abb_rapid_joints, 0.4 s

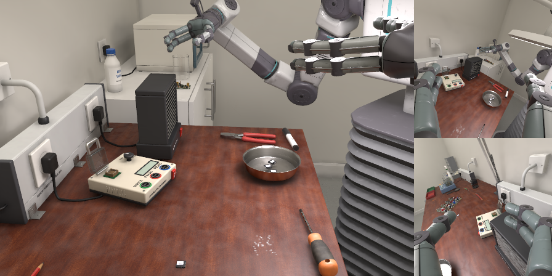R joints -5 23 57 122 -93 73 -119, 462 -479 313, 91 32 -26, 27 -94 -20, 76, tips 0 -52 146, 12 41 144, -12 41 144. L joints 59 28 -18 96 123 -82 56, 588 69 413, -19 -98 -7, -97 17 20, 126, tips 0 75 145, 12 -74 147, -12 -74 147. Torso joints 210. Camera 1053 354 508, -57 -71 -42, -78 63 -1
T_ROB_R: MoveAbsJ [-4.7,22.7,56.5,122.3,-93.5,73.3,-119.4], vmax, fine, tool0;
T_ROB_R: g_MoveTo 76.3;
T_ROB_R: Set_thumb [0.0,-51.9,145.9];
T_ROB_R: Set_index [11.5,41.5,143.6];
T_ROB_R: Set_middle [-11.5,41.5,143.6];
T_ROB_L: MoveAbsJ [58.5,28.2,-17.9,96.3,122.7,-81.8,55.6], vmax, fine, tool0;
T_ROB_L: g_MoveTo 126.1;
T_ROB_L: Set_thumb [0.0,75.2,145.4];
T_ROB_L: Set_index [11.5,-74.1,146.5];
T_ROB_L: Set_middle [-11.5,-74.1,146.5];
Set_torso [209.6];

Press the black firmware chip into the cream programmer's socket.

T_ROB_R: MoveAbsJ [6.5,30.7,36.0,122.2,-115.4,67.9,-90.2], vmax, fine, tool0;
T_ROB_R: g_MoveTo 46.0;
T_ROB_R: Set_thumb [0.0,-37.3,134.8];
T_ROB_R: Set_index [11.5,23.0,130.5];
T_ROB_R: Set_middle [-11.5,23.0,130.5];
T_ROB_L: MoveAbsJ [58.6,28.2,-17.9,96.4,122.7,-81.8,55.7], vmax, fine, tool0;
